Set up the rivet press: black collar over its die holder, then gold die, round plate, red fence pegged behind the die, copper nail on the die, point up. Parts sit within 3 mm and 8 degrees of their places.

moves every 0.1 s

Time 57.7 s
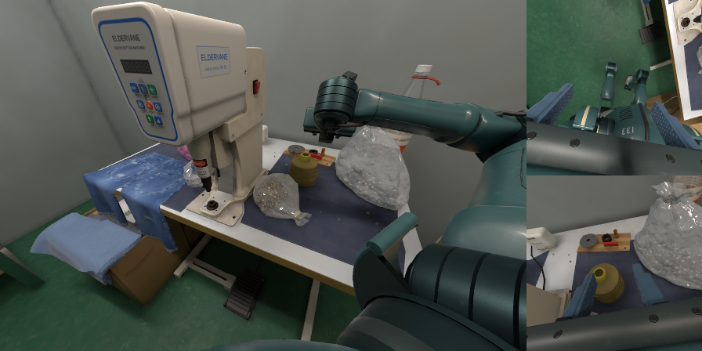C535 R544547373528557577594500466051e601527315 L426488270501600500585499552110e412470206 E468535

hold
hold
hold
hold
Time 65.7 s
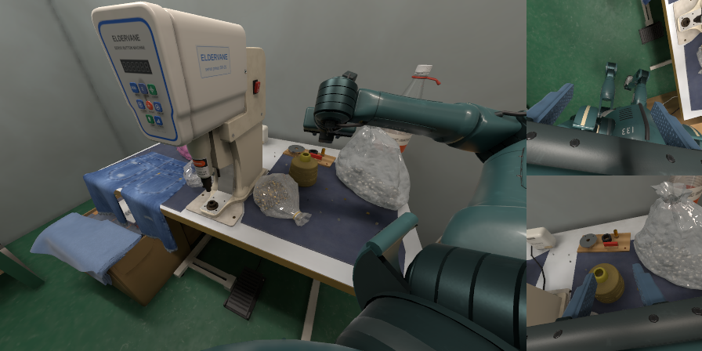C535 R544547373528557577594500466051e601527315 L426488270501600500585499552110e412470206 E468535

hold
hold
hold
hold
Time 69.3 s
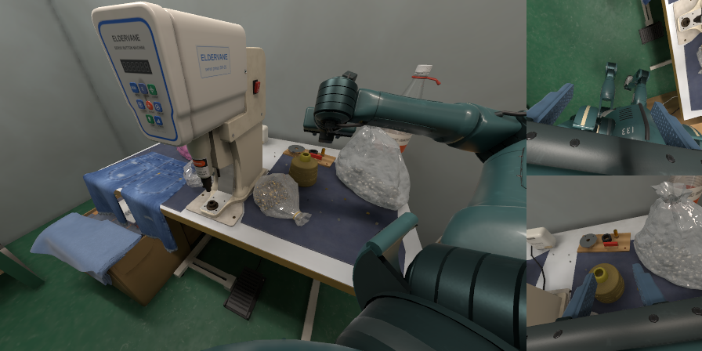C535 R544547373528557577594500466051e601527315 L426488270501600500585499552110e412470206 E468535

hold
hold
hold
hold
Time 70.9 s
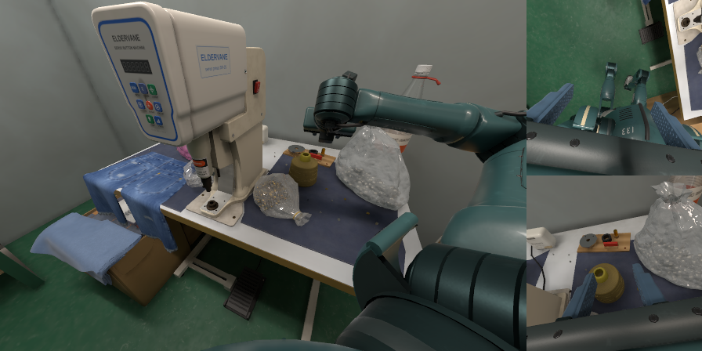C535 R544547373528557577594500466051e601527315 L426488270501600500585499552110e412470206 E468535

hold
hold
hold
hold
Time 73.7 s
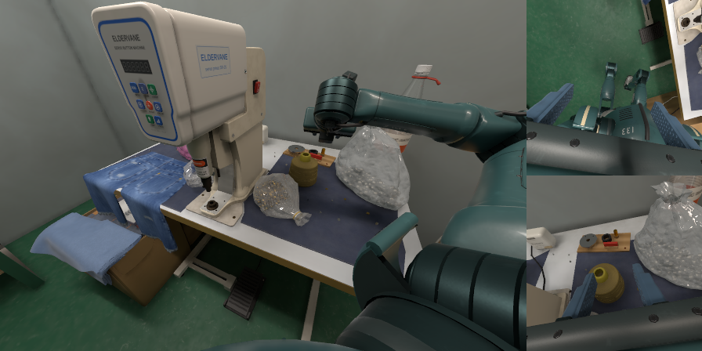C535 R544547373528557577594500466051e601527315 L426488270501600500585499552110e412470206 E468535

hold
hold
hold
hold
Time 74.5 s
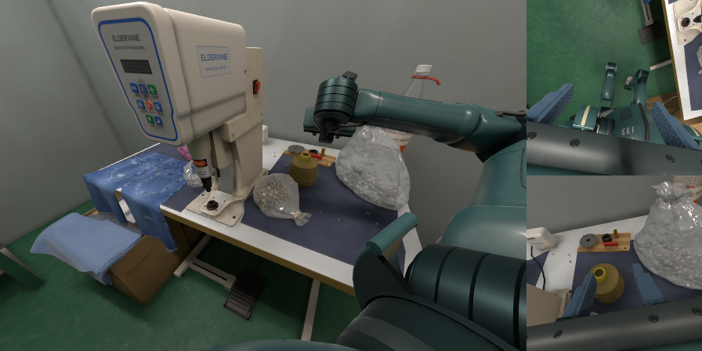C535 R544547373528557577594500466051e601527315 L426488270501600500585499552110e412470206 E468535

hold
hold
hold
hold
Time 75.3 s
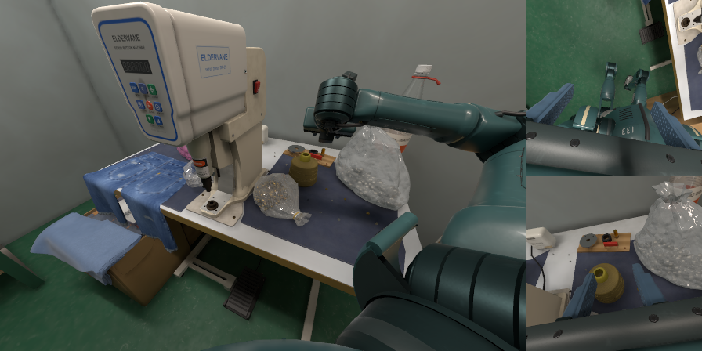C535 R544547373528557577594500466051e601527315 L426488270501600500585499552110e412470206 E468535

hold
hold
hold
hold
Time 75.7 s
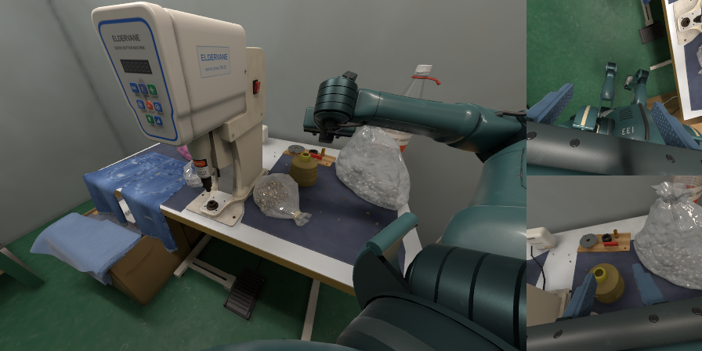C535 R544547373528557577594500466051e601527315 L426488270501600500585499552110e412470206 E468535

hold
hold
hold
hold
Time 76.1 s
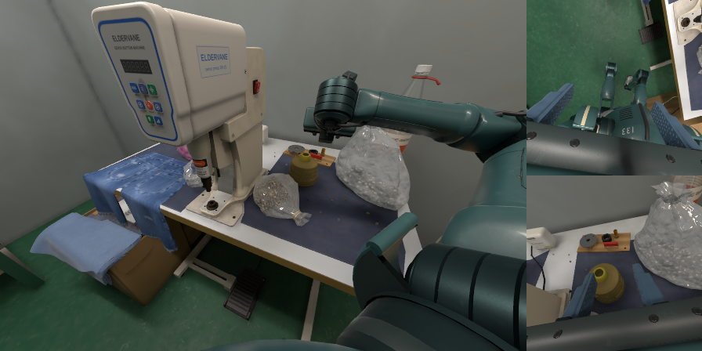C535 R544547373528557577594500466051e601527315 L426488270501600500585499552110e412470206 E468535

hold
hold
hold
hold
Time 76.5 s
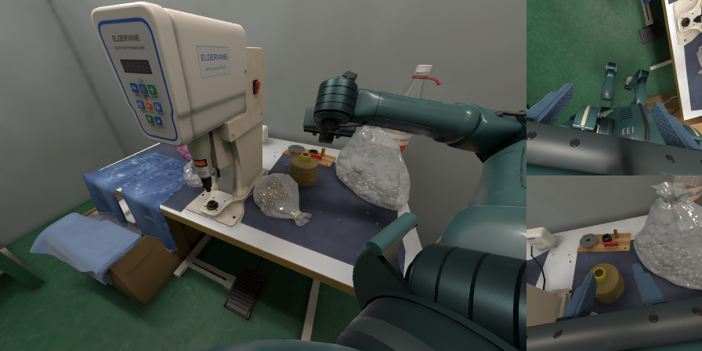C535 R544547373528557577594500466051e601527315 L426488270501600500585499552110e412470206 E468535

hold
hold
hold
hold
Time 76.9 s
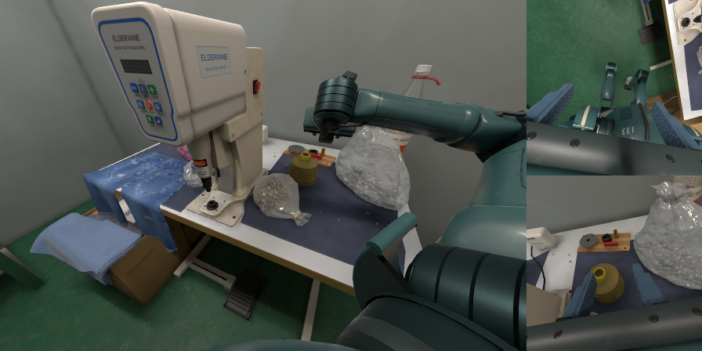C535 R544547373528557577594500466051e601527315 L426488270501600500585499552110e412470206 E468535

hold
hold
hold
hold
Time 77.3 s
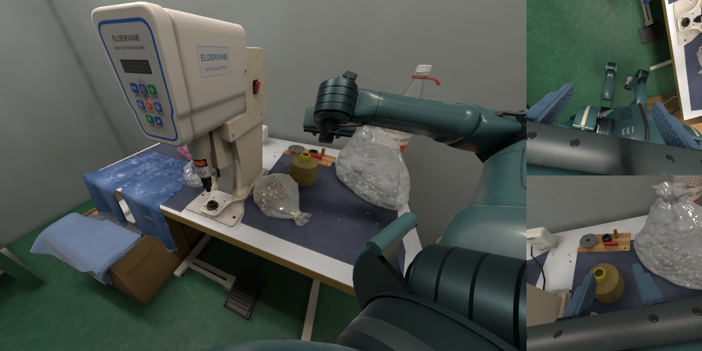C535 R544547373528557577594500466051e601527315 L426488270501600500585499552110e412470206 E468535

hold
hold
hold
hold
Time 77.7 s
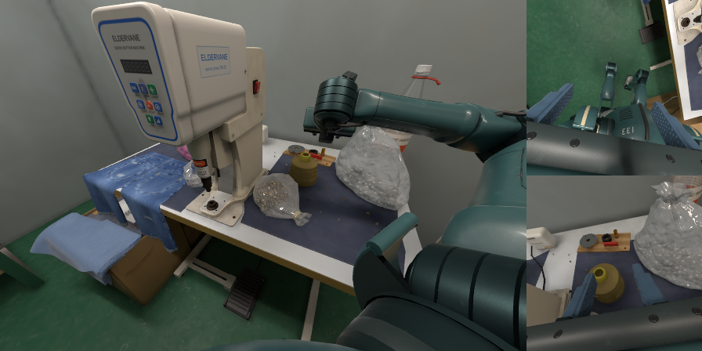C535 R544547373528557577594500466051e601527315 L426488270501600500585499552110e412470206 E468535

hold
hold
hold
hold
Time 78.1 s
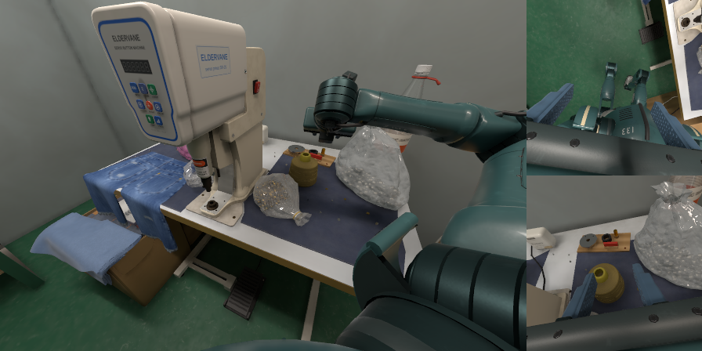C535 R544547373528557577594500466051e601527315 L426488270501600500585499552110e412470206 E468535

hold
hold
hold
hold
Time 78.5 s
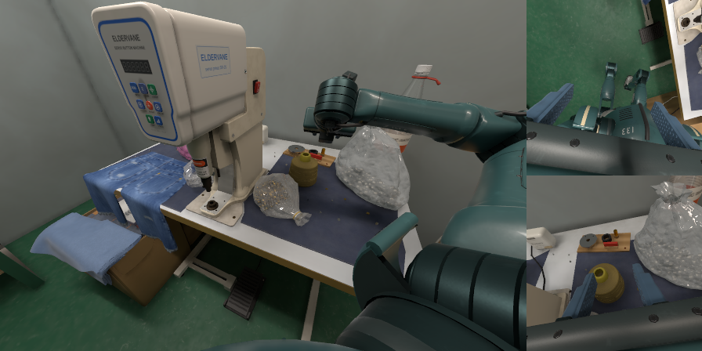C535 R544547373528557577594500466051e601527315 L426488270501600500585499552110e412470206 E468535

hold
hold
hold
hold
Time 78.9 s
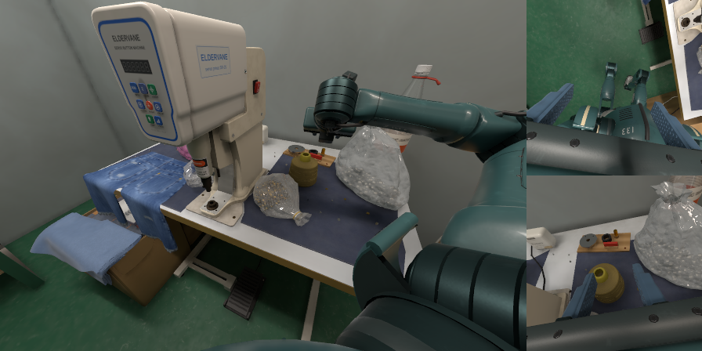C535 R544547373528557577594500466051e601527315 L426488270501600500585499552110e412470206 E468535

hold
hold
hold
hold
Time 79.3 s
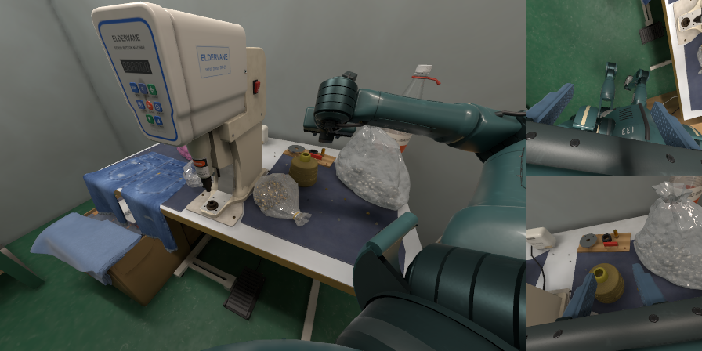C535 R544547373528557577594500466051e601527315 L426488270501600500585499552110e412470206 E468535

hold
hold
hold
hold
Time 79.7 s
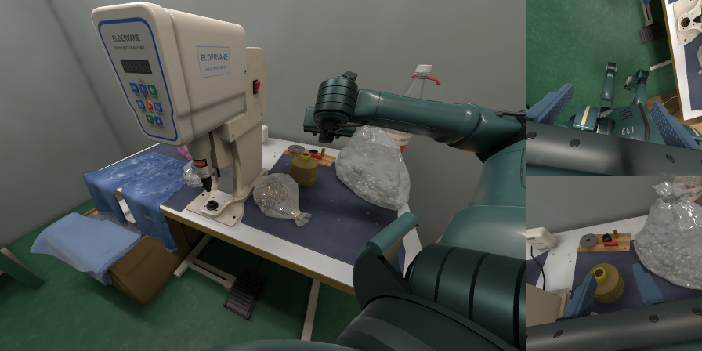C535 R544547373528557577594500466051e601527315 L426488270501600500585499552110e412470206 E468535

hold
hold
hold
hold
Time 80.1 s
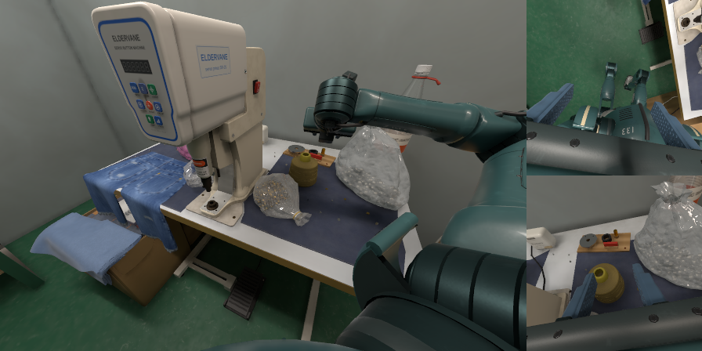C535 R544547373528557577594500466051e601527315 L426488270501600500585499552110e412470206 E468535

hold
hold
hold
hold
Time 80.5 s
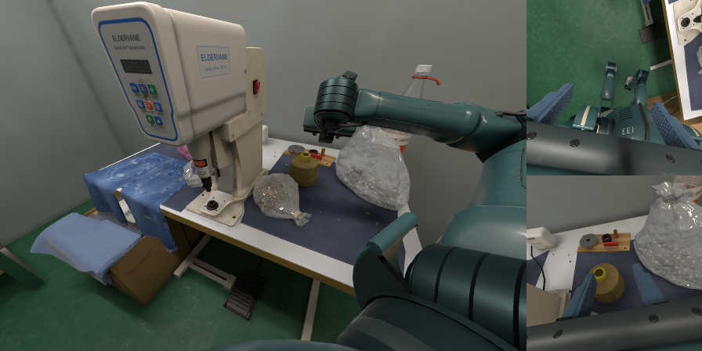C535 R544547373528557577594500466051e601527315 L426488270501600500585499552110e412470206 E468535

hold
hold
hold
hold
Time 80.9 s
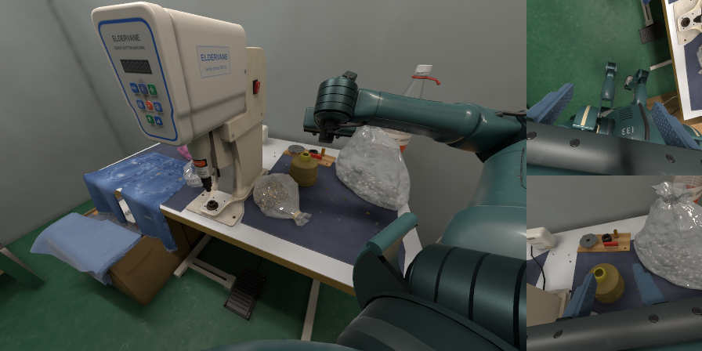C535 R544547373528557577594500466051e601527315 L426488270501600500585499552110e412470206 E468535

hold
hold
hold
hold
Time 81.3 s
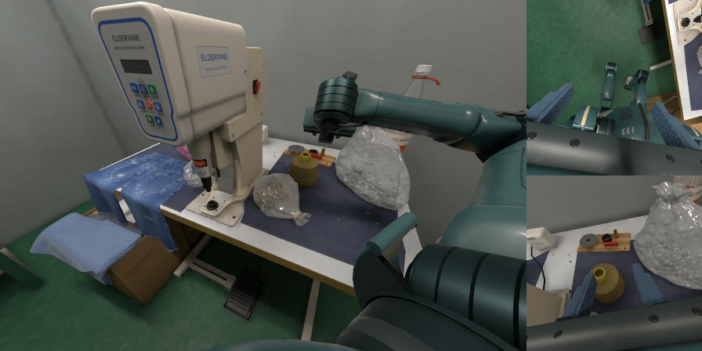C535 R544547373528557577594500466051e601527315 L426488270501600500585499552110e412470206 E468535

hold
hold
hold
hold
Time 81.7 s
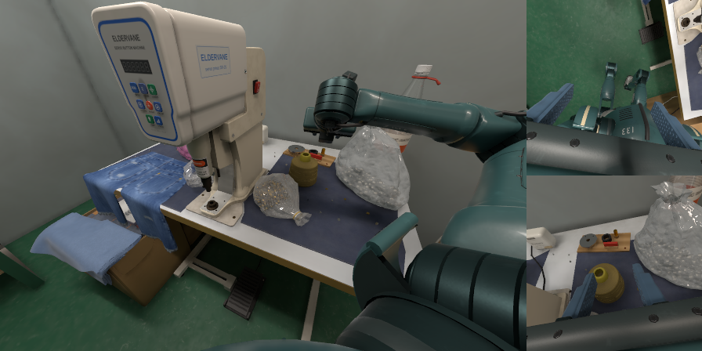C535 R544547373528557577594500466051e601527315 L426488270501600500585499552110e412470206 E468535

hold
hold
hold
hold
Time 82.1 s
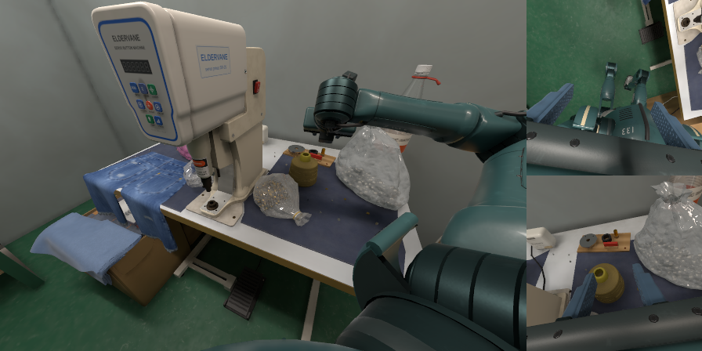C535 R544547373528557577594500466051e601527315 L426488270501600500585499552110e412470206 E468535

hold
hold
hold
hold
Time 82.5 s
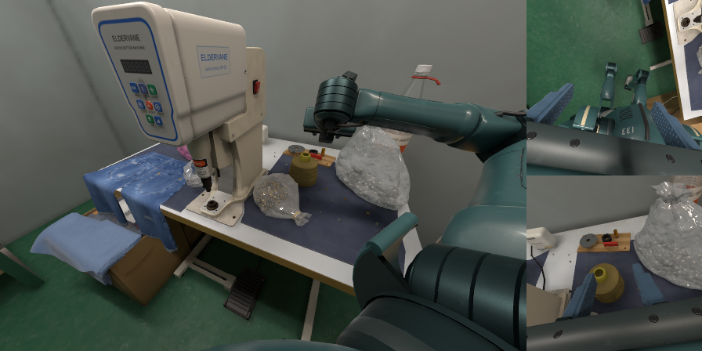C535 R544547373528557577594500466051e601527315 L426488270501600500585499552110e412470206 E468535

hold
hold
hold
hold
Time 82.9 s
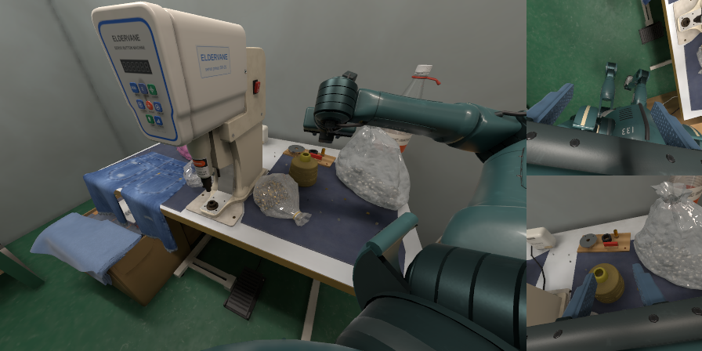C535 R544547373528557577594500466051e601527315 L426488270501600500585499552110e412470206 E468535

hold
hold
hold
hold
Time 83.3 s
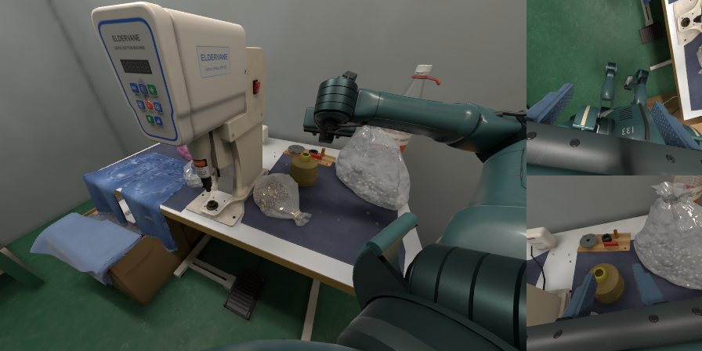C535 R544547373528557577594500466051e601527315 L426488270501600500585499552110e412470206 E468535

hold
hold
hold
hold
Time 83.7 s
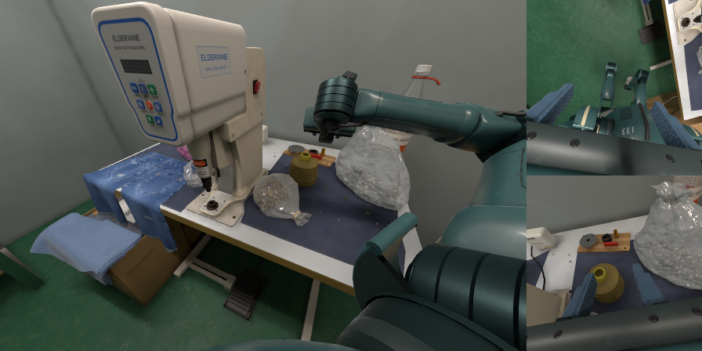C535 R544547373528557577594500466051e601527315 L426488270501600500585499552110e412470206 E468535

hold
hold
hold
hold
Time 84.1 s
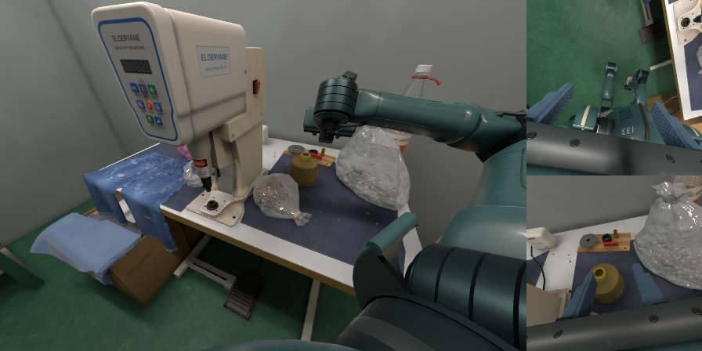C535 R544547373528557577594500466051e601527315 L426488270501600500585499552110e412470206 E468535

hold
hold
hold
hold
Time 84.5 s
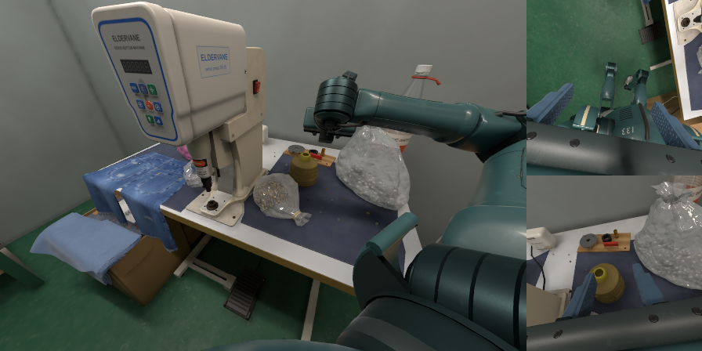C535 R544547373528557577594500466051e601527315 L426488270501600500585499552110e412470206 E468535

hold
hold
hold
hold
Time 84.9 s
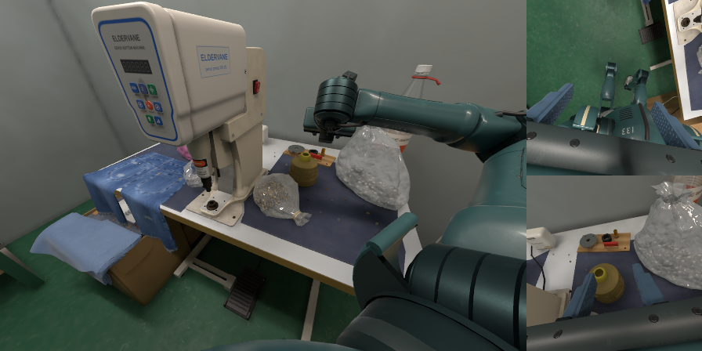C535 R544547373528557577594500466051e601527315 L426488270501600500585499552110e412470206 E468535

hold
hold
hold
hold
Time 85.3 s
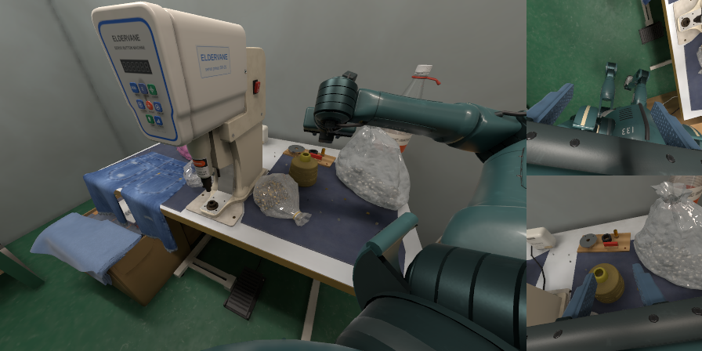C535 R544547373528557577594500466051e601527315 L426488270501600500585499552110e412470206 E468535

hold
hold
hold
hold
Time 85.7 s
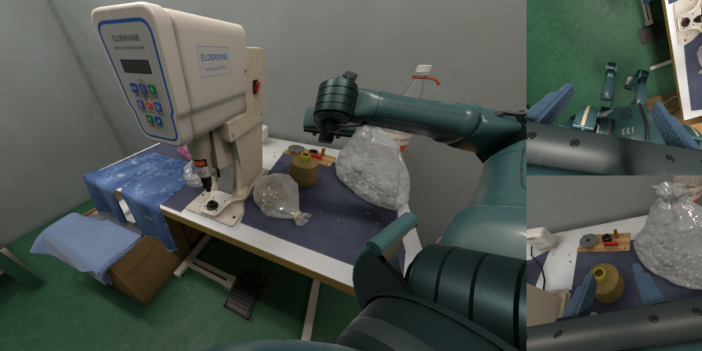C535 R544547373528557577594500466051e601527315 L426488270501600500585499552110e412470206 E468535

hold
R497508506500498500503
R495517513501496500505
R492526520501493499500
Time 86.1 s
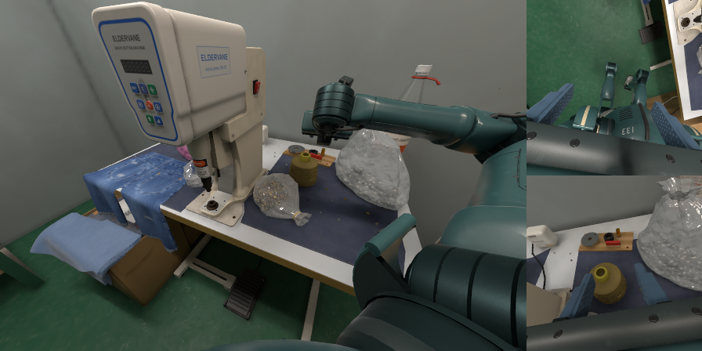C535 R543550376526557578595500468056e601528315 L426488270501600500585499552110e412470206 E468535

R490532525501491499504
R489534527502491500500e498512504
R489532525502492500500e498513505
R492526520501493499500e498509504
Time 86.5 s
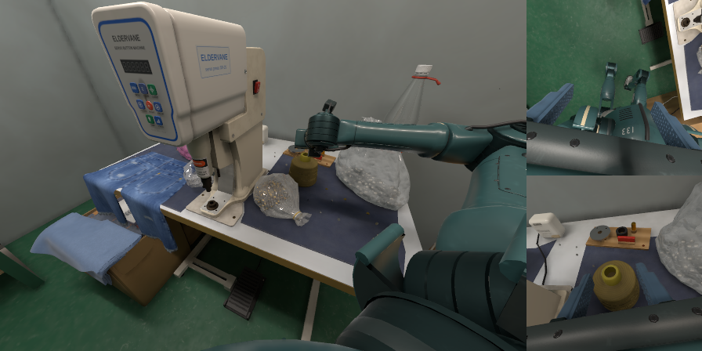C535 R538564387517555582598500480060e600532317 L426488270501600500585499552110e412470206 E468535

R494518514501494500500e498504502
R496509507
hold
hold
